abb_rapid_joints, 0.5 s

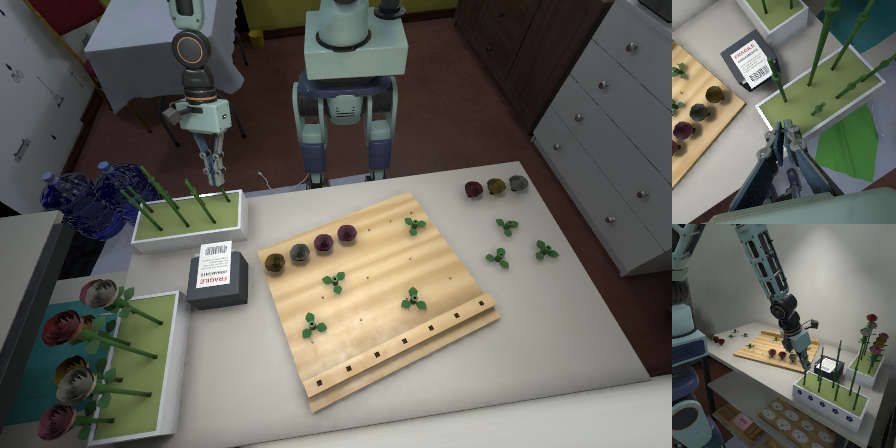R joints 75 37 26 125 23 3 -65, 385 -333 941, 41 -10 -91, -23 -97 0, 4. Torso joints 451. Base. Camera 904 -18 1524, -53 -3 -85, 2 100 -5
MoveAbsJ [74.8,36.6,26.4,124.7,23.0,2.9,-64.9], vmax, fine, tool0;
g_MoveTo 3.9;
Set_torso [450.5];
Set_base [0.0,0.0,0.0];

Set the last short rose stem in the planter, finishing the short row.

g_MoveTo 18.9;
Set_base [-0.2,-0.1,0.0];
